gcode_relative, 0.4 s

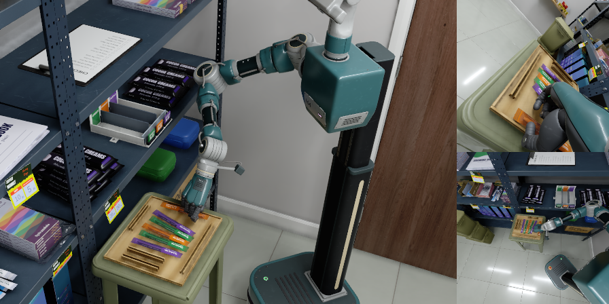R 492 33 232, 7 -6 -100, 68 73 0, 13, tips 17 27 106, 18 66 107, 6 43 74, -10 40 66, -22 39 60. Base. Camera 971 1300 1536, -33 -72 -61, -92 38 5

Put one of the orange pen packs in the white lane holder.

G91 G1 X4.3 Y5.6 Z-4.6 A0.1 B0.0 C-1.5 S13.0
